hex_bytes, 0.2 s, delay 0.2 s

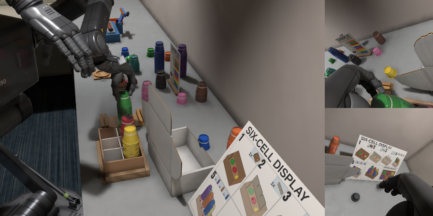R -212 306 664, 0 100 0, 94 0 -34, 96, tips 15 -12 123, 21 106 124, 4 106 125, -13 107 122, -28 104 102. L -124 526 915, -1 100 0, -60 -1 -80, 33, tips 16 -21 125, 24 -69 125, 6 -69 125, -10 -43 56, -22 -41 51. Base. Camera 745, 0 54 84, 100 0 0

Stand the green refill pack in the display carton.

8008048028008008000008008008008008008008008008008008008008008008007FC8018FC800800800D097F17F77FD800800800800800800800800800800800800800800800
